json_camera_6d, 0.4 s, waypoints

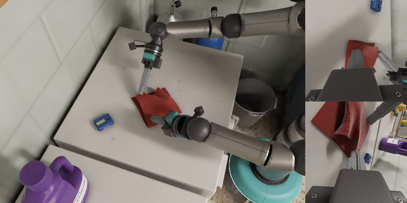R -42 -38 975, -28 96 4, -21 -2 -98, 2. L 7 62 923, -54 -7 84, -49 -79 -38, 0. Camera 1684, -1 -54 -84
{"right": {"position": [-0.042, -0.038, 0.975], "rotation": [0.937, 0.283, -0.206, -0.210, -0.016, -0.978], "gripper": 0.002}, "left": {"position": [0.007, 0.062, 0.923], "rotation": [-0.688, 0.613, -0.388, -0.487, -0.786, -0.379], "gripper": 0.000}}

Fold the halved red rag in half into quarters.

{"right": {"position": [-0.045, -0.035, 0.980], "rotation": [0.937, 0.284, -0.205, -0.210, -0.013, -0.978], "gripper": 0.000}, "left": {"position": [0.008, 0.065, 0.924], "rotation": [-0.688, 0.614, -0.387, -0.491, -0.786, -0.375], "gripper": 0.000}}
